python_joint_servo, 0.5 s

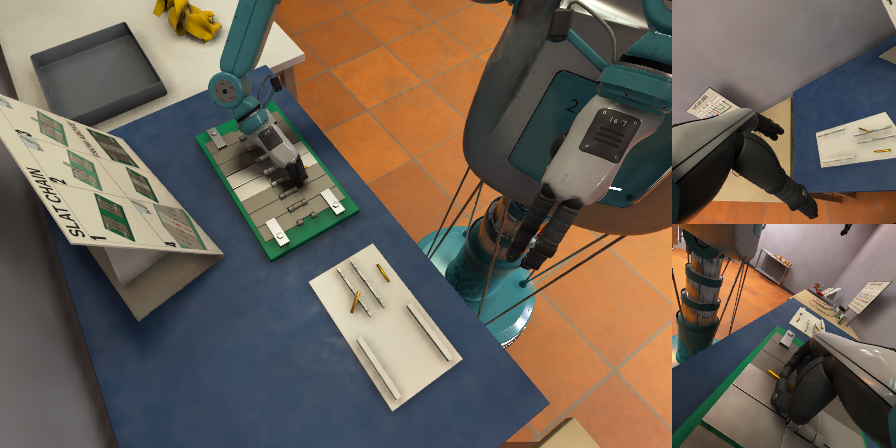R joints -18 88 -26 80 155 -58 -111, 248 -473 14, -13 21 -97, 45 88 12, 0, tips 18 38 106, 19 53 108, 7 45 63. L joints 101 -1 -76 117 67 -115 108, 341 -57 322, 0 0 -100, -100 0 0, 96, tips 15 12 123, 21 -106 124, 4 -106 125. Torso joints 374. Base. Camera 644 -133 702, -42 -26 -87, -50 87 -2
right.servo_j([-0.315, 1.538, -0.459, 1.405, 2.713, -1.017, -1.946])
right.gripper.move(0.000)
right.move_thumb(0.018, 0.038, 0.106)
right.move_index(0.019, 0.053, 0.108)
right.move_middle(0.007, 0.045, 0.063)
left.servo_j([1.763, -0.012, -1.322, 2.040, 1.170, -2.010, 1.894])
left.gripper.move(0.096)
left.move_thumb(0.015, 0.012, 0.123)
left.move_index(0.021, -0.106, 0.124)
left.move_middle(0.004, -0.106, 0.125)
torso.move(0.374)
base.move(0.000, 0.000, 0.000)

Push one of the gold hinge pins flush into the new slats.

right.servo_j([-0.284, 1.517, -0.446, 1.393, 2.643, -1.057, -1.922])
right.move_thumb(0.018, 0.042, 0.104)
right.move_index(0.020, 0.048, 0.105)
